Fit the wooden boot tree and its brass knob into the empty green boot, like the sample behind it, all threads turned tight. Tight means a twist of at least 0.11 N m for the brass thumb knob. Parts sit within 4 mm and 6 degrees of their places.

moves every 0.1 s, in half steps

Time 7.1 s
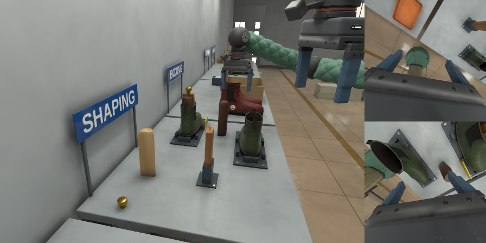C521 R559564512501600492422506563110e670545564 L565530362500600500489500599110e607493244

R494498505503494500500e479506496
R494498505503494500500e483502498
R494498505501492502500e485504497
R495498506501492502500e486504498
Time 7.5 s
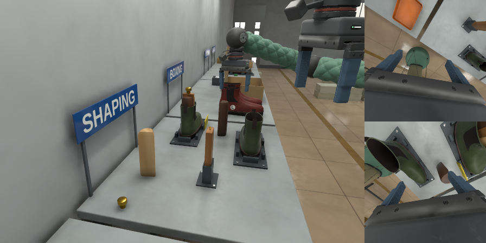C521 R557564514501600493419505559110e670544563 L565530362500600500489500599110e607493244

R495498509501494502500e485504497
R495498509503494500500e484502499
R495498509503494500500e483502498
R495498506501494502500e483502498
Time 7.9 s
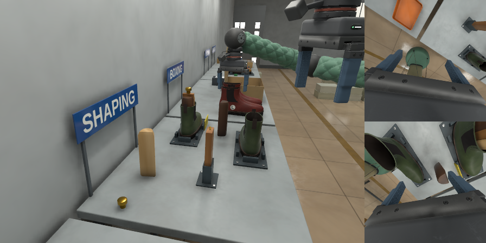C521 R556565516501600495417504555110e669543563 L565530362500600500489500599110e607493244

R496498508501494502500e486502498
R497498510501494502500e486502498
R497498510501494502500e486500498
R499498508503494500500e488498497
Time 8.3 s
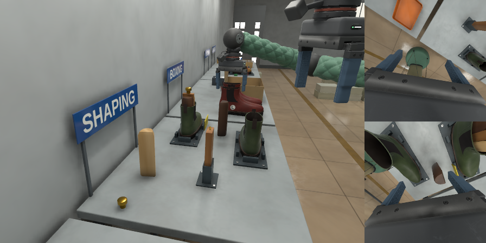C521 R554565518500600495414503552110e669542563 L565530362500600500489500599110e607493244

R497498510503494500500e488496497 Le493502511
R497500510e489500499
R499498511501496502500e490502497
R499496511501494502500e490498497
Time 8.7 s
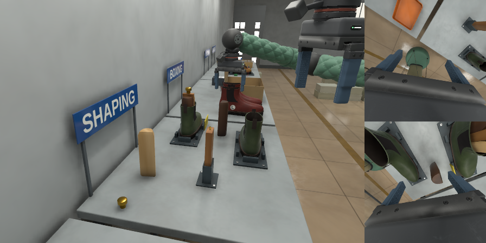C521 R554565520500600496413502549110e669541563 L565530362500600500489500599110e607492244

R500500510e490496497 Le493504508
R500498510502496499500e489498496
R499496511503494500500e486500495
R497498510e489498496
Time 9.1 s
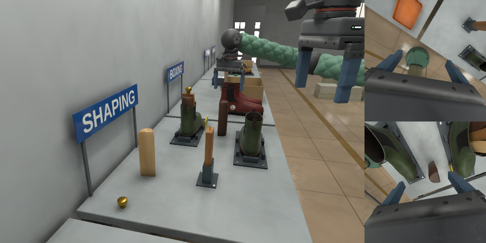C521 R553566523501600498411502545110e670540563 L565530362500600500489500599110e607492244

R500500510501496502500e493496498 Le490510510
R500498510500496500500
R500498510500496500500
R500498510501496502500
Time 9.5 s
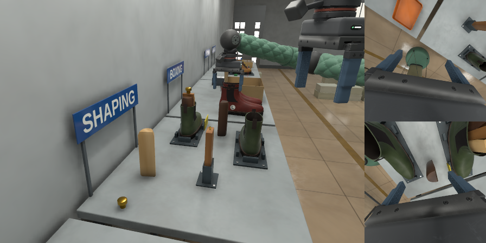C521 R552567525501600498410502543110e670539563 L565530362500600500489500599110e607492244

R502500509501496502500
R502498509
R501498507500496500500e490494497 Le492506509
R502498509e490494497
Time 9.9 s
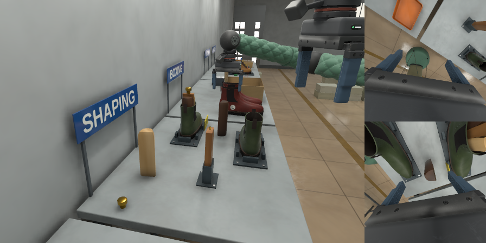C521 R552567527500600498409501541110e671539564 L565530362500600500489500599110e607492244

R502498509503496500500e490496497
R502500509503496500500e489498496
R501500507e489498496
R501500507500498500500e489498496
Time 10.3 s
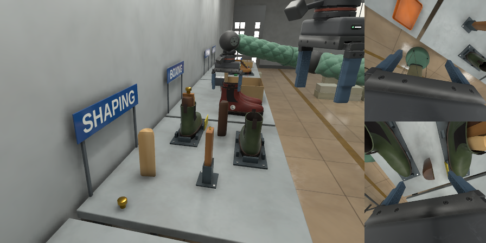C521 R552568529500600499408500538110e671538564 L565530362500600500489500599110e607492244

R502498506500496500500e489498496
R502498506e489498496
R502496506e490496497
R502498506501498502500e490496497
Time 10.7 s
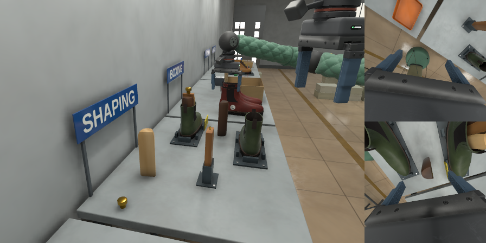C521 R552568531500600499407501537110e672538564 L565530362500600500489500599110e607492244

R502498506e489498496
R502500503500498500500e489498496
R502500503500498500500e488498497
R502496503e489496496
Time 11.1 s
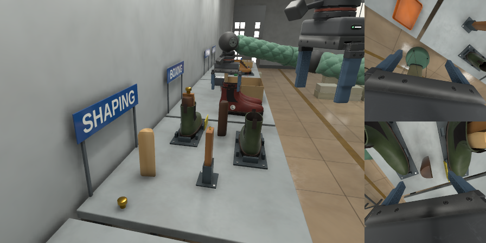C521 R552569532500600499407500535110e672538564 L565530362500600500489500599110e607492244

R502498503e489498496
R502496503500498500500e486498495
R501498502e486498495
R501498502e488496497
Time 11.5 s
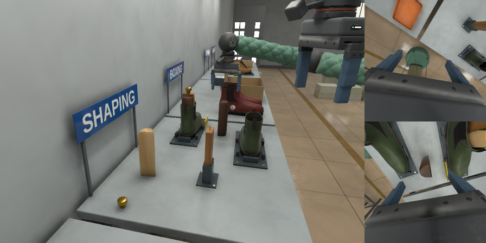C521 R552569533500600499406500534110e672538564 L565530362500600500489500599110e607493244

Re489496496
R504496502501498502500
R503496500
R503496500
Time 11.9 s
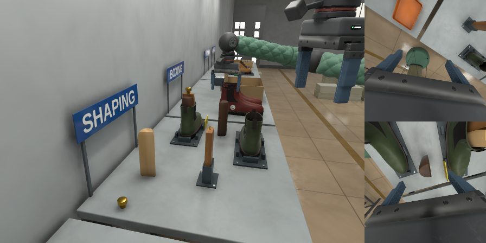C521 R552569534500600500406500533110e673538564 L565530362500600500489500599110e607492244

hold
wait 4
R503494498
R505492496
hold
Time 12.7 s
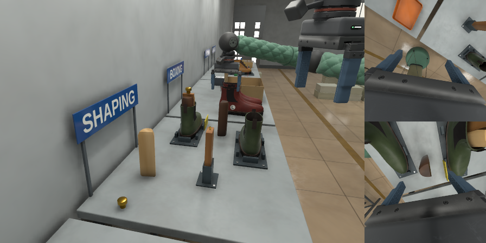C521 R552569534500600500406500533110e673538564 L565530362500600500489500599110e607492244

hold
hold
R503504498500502500460
R505512496502504499460
R505532496502504499460
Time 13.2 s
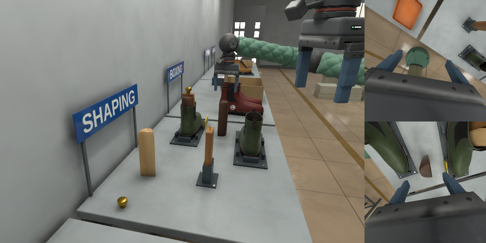C521 R552571534500600500406500535074e673538564 L565530362500600500489500599110e607492244

R505550496500502500479
R504562499
R503560498
R502548499
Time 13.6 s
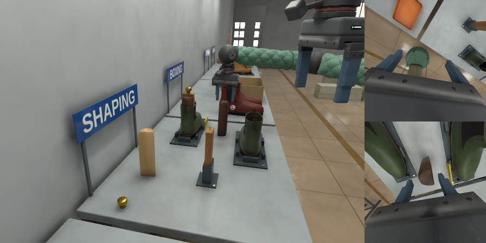C521 R552584534500600500406500535064e675540564 L565530362500600500489500599110e607492244

R503538498500500500465
R503520498
R503508498
hold
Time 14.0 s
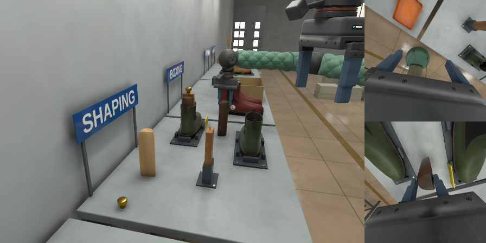C521 R552587533500600500406500535041e675540565 L565530362500600500489500599110e607492244

hold
hold
R502500499
R502490499
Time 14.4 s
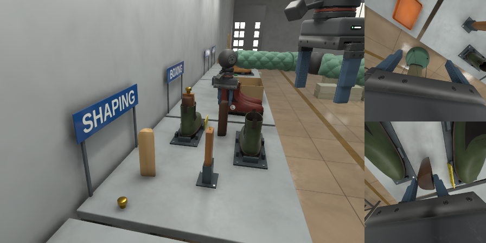C521 R552587534500600500406500535041e675540565 L565530362500600500489500599110e607493244

R503460498
R505422496501502502500
R506382488501506502500
R509366475500514500500
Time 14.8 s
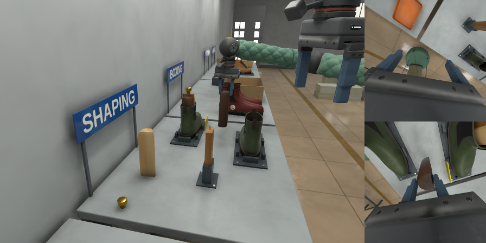C521 R553571533500600500408500538041e674539564 L565530362500600500489500599110e607492244

R514366453500530500500
R523372432500546500500
R528384409500560500500
R534400397500570500500
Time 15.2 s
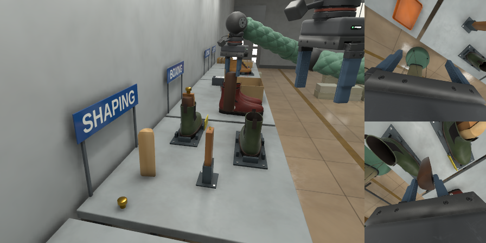C521 R557547518500600500426500567041e668535563 L565530362500600500489500599110e607492244

R537416385500578500500e456470486
R539432378500582500500e456470486
R541452377500582500500e458468485
R540472375500584500500
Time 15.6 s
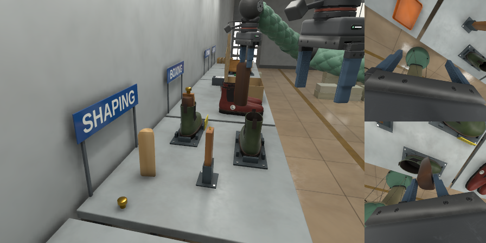C521 R565536494500600501474500597041e661529561 L565530362500600500489500599110e607492244

R537484388500576500500
R533494399498568501500
R527500421498554501500
R519506447500536500500
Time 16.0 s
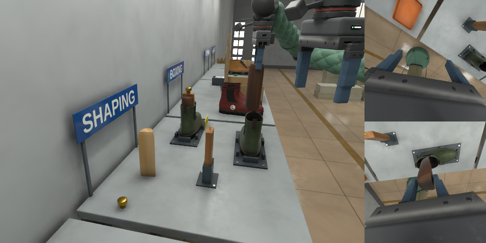C521 R570535476500600500518500598041e655526558 L565530362500600500489500599110e607492244

R512508470499520498500
R508510484
R504506495500504500500
R503502498
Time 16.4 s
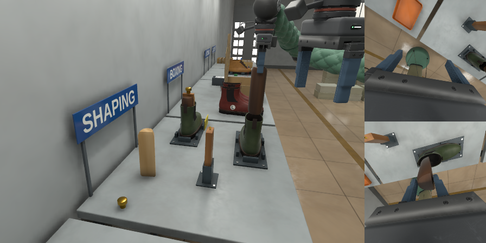C521 R571538474500600500524500597041e654526558 L565530362500600500489500599110e607492244

hold
hold
hold
R503500498500498500500
R505508496
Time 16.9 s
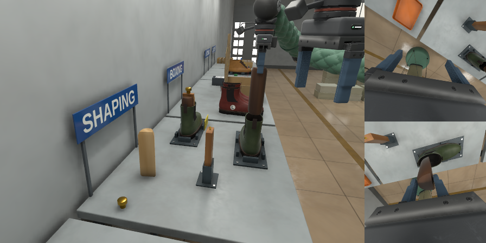C521 R571538474500600500524500597041e654526558 L565530362500600500489500599110e607492244

R505526496500498500500
R503544498
R503566498
R503580498
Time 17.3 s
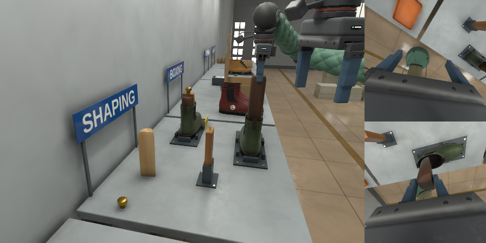C521 R571547473500600500523500597041e656529559 L565530362500600500489500599110e607492244

R502590496e512516506
R502586493
R501576489
R501570489
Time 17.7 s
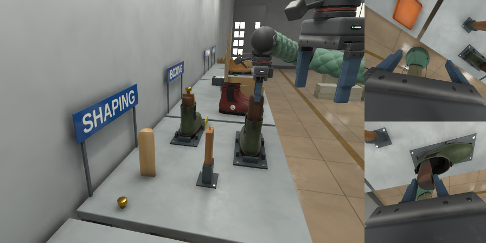C521 R571566472500600500523500597041e659533560 L565530362500600500489500599110e607492244

R501556492
R502546496
R503530498
R503518498
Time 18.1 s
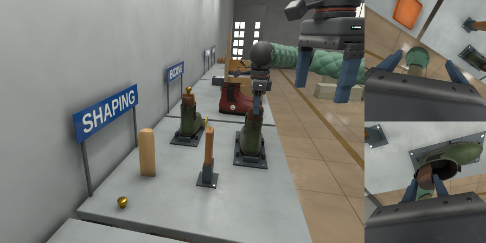C521 R571577472500600500523500597041e659535560 L565530362500600500489500599110e607492244

R503506498
R502502499500500500511
hold
hold
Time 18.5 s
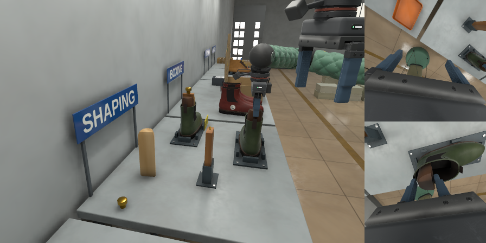C521 R571578472501600500523500597052e660535560 L565530362500600500489500599110e607492244

hold
hold
hold
hold
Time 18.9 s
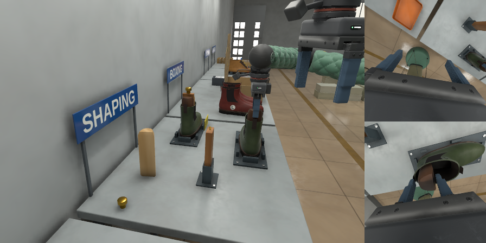C521 R571579472501600500523500597052e660535560 L565530362500600500489500599110e607492244

hold
hold
R503486498
R502472496
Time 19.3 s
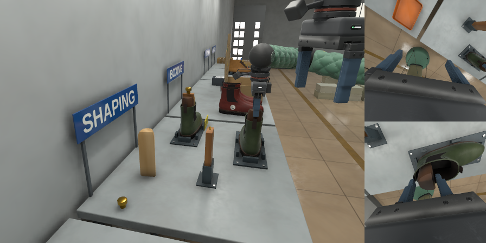C521 R571577471501600500523500597052e660535560 L565530362500600500489500599110e607492244

R500456497
R495452496500498500512
R475464491
R452478484500498500500
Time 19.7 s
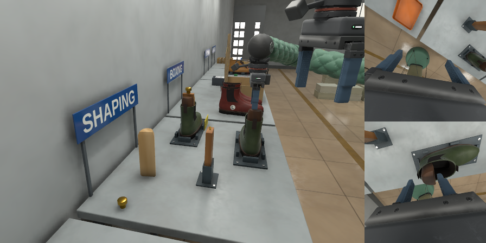C521 R568570470500600500522500597064e656533559 L565530362500600500489500599110e607492244

R419492474500496500500e417476465
R390496466501496502500e399470455
R374498461501494502500e389470445
R371498461501494502500e389478439
